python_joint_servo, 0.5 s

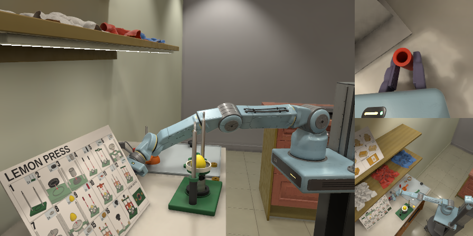R joints -14 82 -28 39 93 49 70, 889 185 40, 64 58 -49, 67 -74 0, 25. Torso joints 596. Base. Camera 733 1178 495, -6 -97 -22, -100 6 1
arm.servo_j([-0.242, 1.434, -0.486, 0.678, 1.615, 0.848, 1.216])
arm.gripper.move(0.025)
torso.move(0.596)
base.move(0.000, 0.000, 0.000)

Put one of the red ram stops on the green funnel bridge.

arm.servo_j([-0.286, 1.321, -0.541, 0.800, 1.607, 0.901, 1.230])
arm.gripper.move(0.019)
torso.move(0.597)
